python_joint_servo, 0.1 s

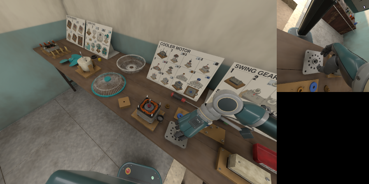R joints 60 72 -65 132 108 -79 -83, 320 -163 95, 22 2 -98, -70 70 -14, 42, tips 15 18 124, 24 75 125, 6 75 125, -10 40 66, -21 39 60. Torso joints 642. Base. Camera 128 11 560, 63 13 -76, 20 -98 0
arm.servo_j([1.045, 1.262, -1.129, 2.296, 1.880, -1.386, -1.453])
arm.gripper.move(0.042)
arm.move_thumb(0.015, 0.018, 0.124)
arm.move_index(0.024, 0.075, 0.125)
arm.move_middle(0.006, 0.075, 0.125)
arm.move_ring(-0.010, 0.040, 0.066)
arm.move_little(-0.021, 0.039, 0.060)
torso.move(0.642)
base.move(0.000, 0.000, 0.000)

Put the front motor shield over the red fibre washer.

arm.servo_j([1.031, 1.211, -1.151, 2.227, 1.895, -1.420, -1.456])
arm.move_index(0.024, 0.076, 0.125)
arm.move_ring(-0.010, 0.040, 0.067)
